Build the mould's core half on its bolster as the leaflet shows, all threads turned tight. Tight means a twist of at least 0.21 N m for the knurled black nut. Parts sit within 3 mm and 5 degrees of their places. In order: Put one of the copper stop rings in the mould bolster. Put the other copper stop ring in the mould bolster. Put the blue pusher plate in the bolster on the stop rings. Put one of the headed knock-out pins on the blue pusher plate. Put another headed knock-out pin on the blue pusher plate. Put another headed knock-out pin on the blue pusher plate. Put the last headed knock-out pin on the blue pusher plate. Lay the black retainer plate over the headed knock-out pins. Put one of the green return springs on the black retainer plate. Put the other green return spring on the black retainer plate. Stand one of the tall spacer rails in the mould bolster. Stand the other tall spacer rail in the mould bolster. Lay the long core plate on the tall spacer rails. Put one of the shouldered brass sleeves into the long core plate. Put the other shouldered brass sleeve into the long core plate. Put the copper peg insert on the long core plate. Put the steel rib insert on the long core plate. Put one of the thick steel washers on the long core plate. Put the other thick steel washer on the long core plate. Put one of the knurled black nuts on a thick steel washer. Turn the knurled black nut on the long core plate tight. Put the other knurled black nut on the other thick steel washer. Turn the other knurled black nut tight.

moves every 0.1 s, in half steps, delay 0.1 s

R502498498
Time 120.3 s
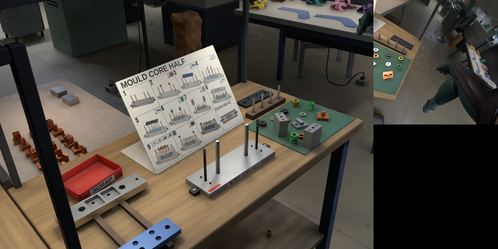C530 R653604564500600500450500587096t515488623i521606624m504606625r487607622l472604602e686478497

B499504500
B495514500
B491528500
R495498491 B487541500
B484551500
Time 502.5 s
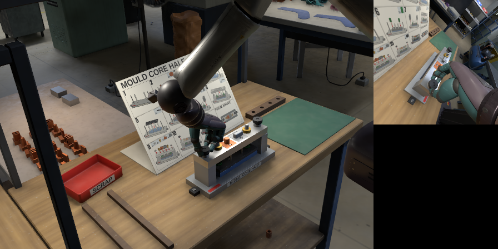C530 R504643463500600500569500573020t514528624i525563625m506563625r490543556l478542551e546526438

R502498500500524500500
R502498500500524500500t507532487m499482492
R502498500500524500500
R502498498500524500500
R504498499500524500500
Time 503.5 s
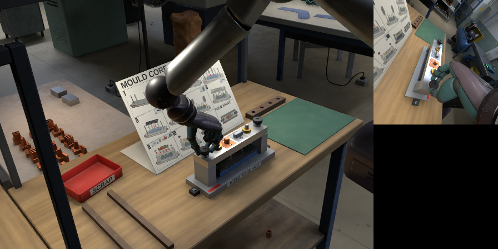C530 R504643464501600500588499548019t514529624i525562625m506564626r490543556l478542551e545531440

Rt506518495i497491497m500489496
Rt501502500i500499500m500499500
Rt500498500i500502500m500502500
Rt501497500i500504500m500504500
Rt501492499i500510499m500509499r500499502l500499501
Rt502485499i501517499m500515499r500498504l500499504
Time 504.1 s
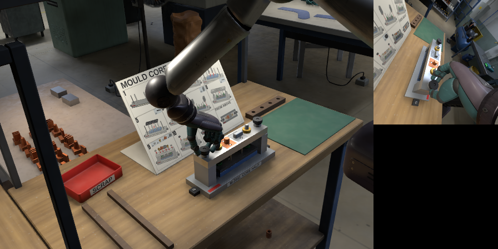C530 R504643463501600500588499548028t514524624i525567625m506568626r490543556l478541551e545531440

Rt501489500i498515500m500512500r500497505l500499503
Ri498508501m500506500r500499506l501499505
Rt500500501i498501501
Rr500500504l500500503
Rl500500502
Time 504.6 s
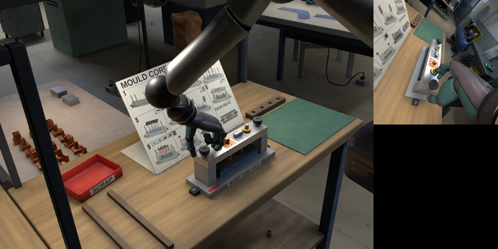C530 R504643463501600500588499548051t515514625i524580626m506579625r490541564l478540557e545531440

Rr500500502l500500502
R502488498
R502470498r500500501
R502440498500498502500
R503402496500494500500l501499501
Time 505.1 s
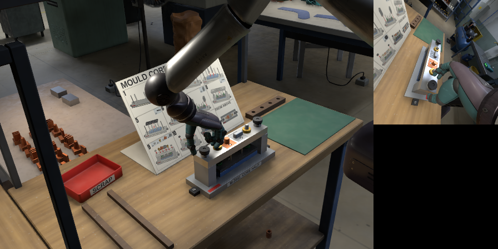C530 R504638463500600500588500548050t515514625i524580626m506579625r490541566l478540559e546528440

R500374490500482500500e536414475
R495360477500460500500e544398462
R490372462500436500500
R484404447500412500500
R481446440502400500500
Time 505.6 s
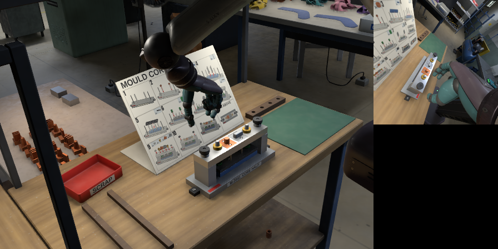C530 R502612458500600500566500575050t515514625i524580626m506579625r490540566l479539560e556507432

R479486438502396500500
R482516447500410500500
R489532466500442500500
R496534483500472500500
hold
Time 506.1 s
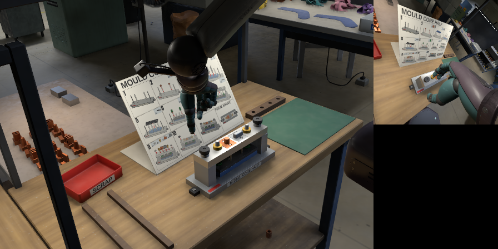C530 R498614448500600501513499599050t515514625i524580626m506579625r490540566l479539560e560501429

hold
R504500499500500502500
hold
hold
hold
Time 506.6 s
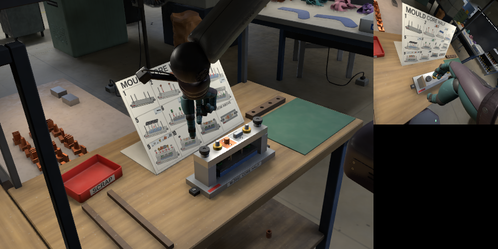C530 R498615448500600501513499599050t515514625i524580626m506579625r490540566l479539560e560501429

hold
hold
hold
hold
hold
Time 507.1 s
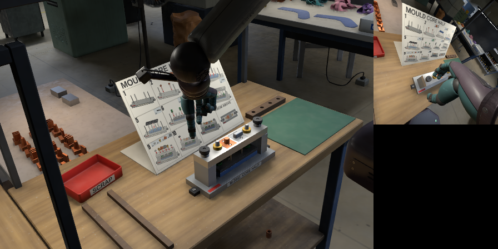C530 R498615448500600501513500599050t515514625i524580626m506579625r490540566l479539560e560501429

hold
hold
hold
hold
hold
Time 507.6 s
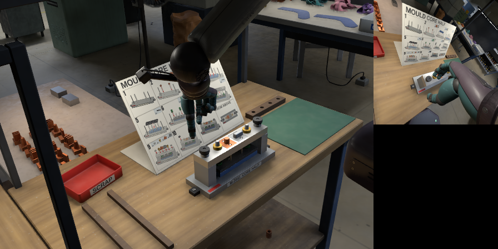C530 R498615448500600501513500599050t515514625i524580626m506579625r490540566l479539560e560501429

done
